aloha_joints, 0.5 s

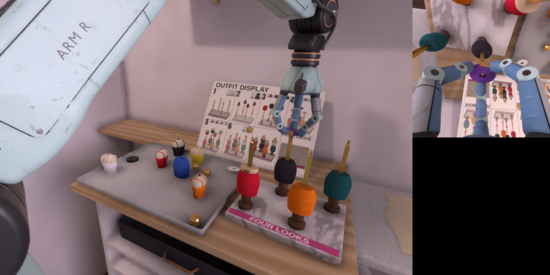R joints 43 31 71 4 74 -89, 424 -392 208, 0 0 -100, 71 71 0, 30, tips 0 -22 146, 19 12 146, -22 13 146. Torso joints 303. Base. Camera -143 -244 385, 93 11 -36, 13 -99 3
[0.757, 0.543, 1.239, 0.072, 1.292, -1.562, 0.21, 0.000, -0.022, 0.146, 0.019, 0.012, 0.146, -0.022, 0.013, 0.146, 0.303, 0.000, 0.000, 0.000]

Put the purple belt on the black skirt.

[0.756, 0.546, 1.251, 0.072, 1.275, -1.562, 0.11, -0.001, -0.015, 0.144, 0.009, 0.008, 0.142, -0.009, 0.006, 0.141, 0.303, 0.000, 0.000, 0.000]
